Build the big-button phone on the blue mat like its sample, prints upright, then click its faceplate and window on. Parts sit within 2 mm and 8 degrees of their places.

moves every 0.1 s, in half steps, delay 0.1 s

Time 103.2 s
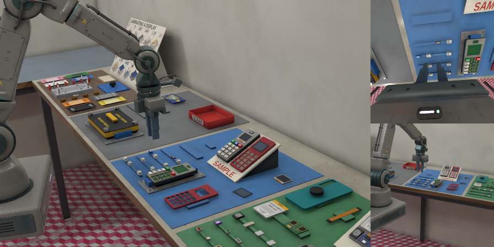C522 R468642579500600499545499411021e396534565

R496558509
R498540500
R500524498
R500512500
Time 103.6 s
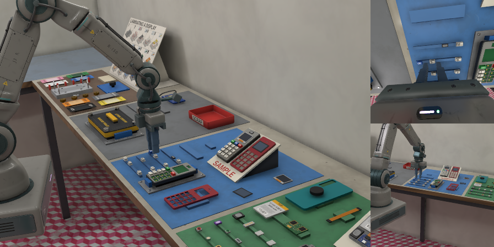C522 R467654581500600500545500411021e403537569

hold
hold
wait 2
R500506498
R500514498
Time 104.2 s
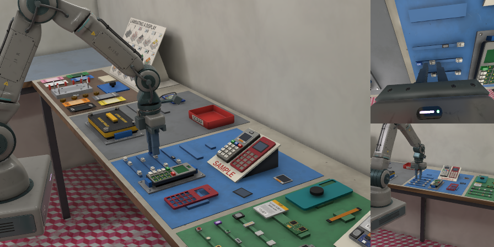C522 R467654582500600500545500411021e403537569

R500514498
R500510500
hold
hold
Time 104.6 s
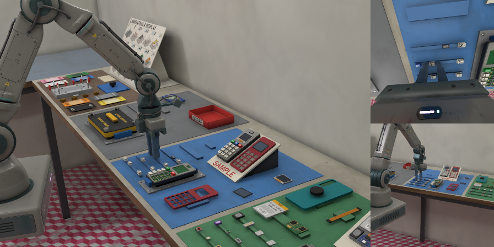C522 R467657581500600500545500411021e404538569

R500500500500500500490
hold
hold
hold
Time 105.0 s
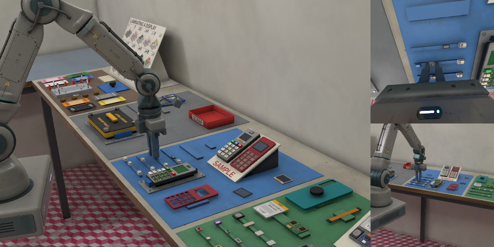C522 R467657581500600500545500411013e405538570

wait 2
R501486496
R503470489
R508460467
R516460442
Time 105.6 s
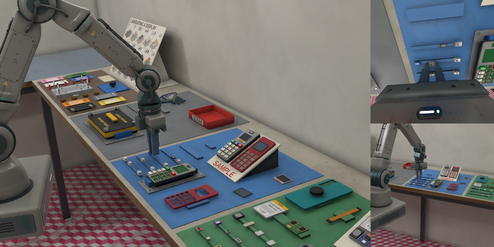C522 R467653580500600500545500411013e403537568

R523472420
R526486409
R528496406
R526500409
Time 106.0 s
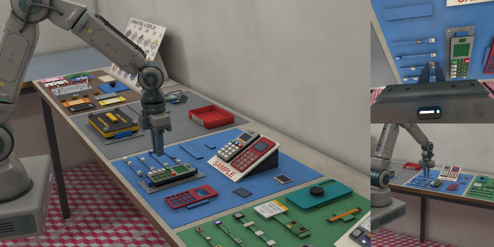C522 R472648562500600500545500411013e403536562

R522502418
R521506429e523510484
R516510442e522512490
R512512458
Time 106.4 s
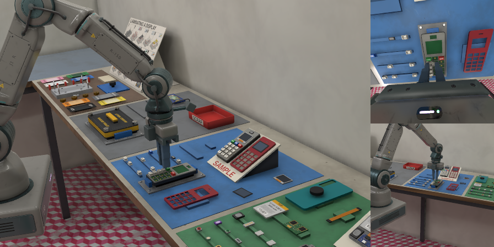C522 R477649545500600500545500411013e407538556

R508514473
R505512486
R501508496
hold
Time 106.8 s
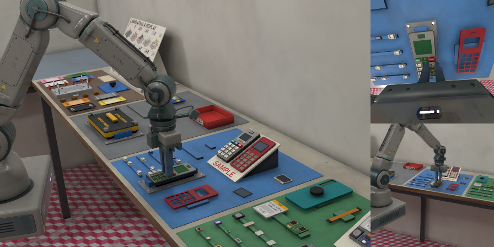C522 R479651540500600500545500411013e411539555

hold
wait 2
R500502500
R500506500
R500508500
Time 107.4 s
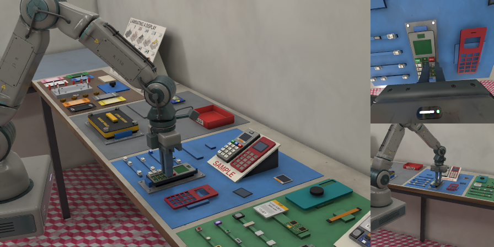C522 R478652540500600500545500411013e411540555

R500508500
hold
hold
R500502500500500500505
hold
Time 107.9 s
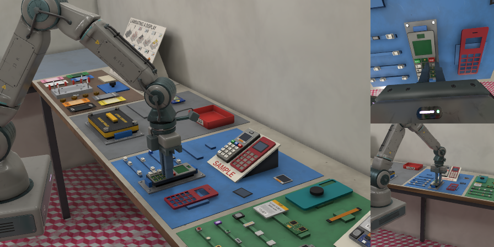C522 R478653540500600500545500411013e412540555

hold
hold
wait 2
R500482500
R500464506
